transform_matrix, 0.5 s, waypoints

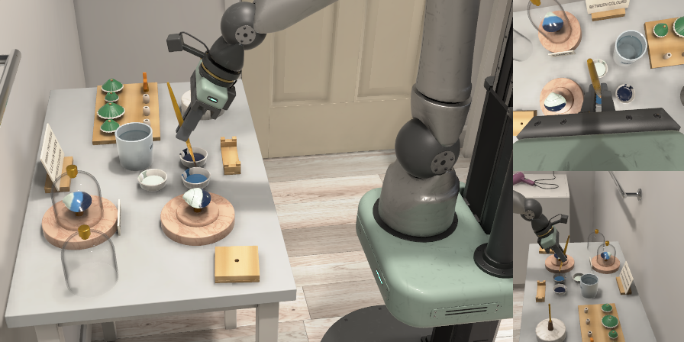R 483 -40 116, 48 -3 -88, -6 -100 0, 8. Camera 514 1023 777, -12 -81 -58, -99 14 1
matrix: 0.874 -0.055 0.482 0.483 -0.049 -0.998 -0.026 -0.040 0.483 -0.001 -0.876 0.116; gripper: 0.008

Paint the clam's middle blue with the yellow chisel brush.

matrix: 0.873 -0.061 0.484 0.483 -0.054 -0.998 -0.028 -0.040 0.485 -0.001 -0.875 0.082; gripper: 0.000
